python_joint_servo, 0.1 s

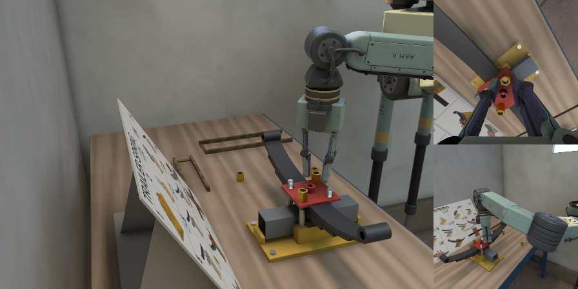R joints -69 107 80 101 72 96 111, 698 132 136, 1 0 -100, -57 82 -1, 27. Torso joints 583. Base. Camera 1268 666 515, -49 -78 -39, -84 54 -3
arm.servo_j([-1.197, 1.861, 1.395, 1.758, 1.254, 1.676, 1.933])
arm.gripper.move(0.027)
torso.move(0.583)
base.move(0.000, 0.000, 0.000)

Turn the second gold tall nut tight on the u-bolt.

arm.servo_j([-1.215, 1.925, 1.442, 1.759, 1.198, 1.619, 1.475])
torso.move(0.582)
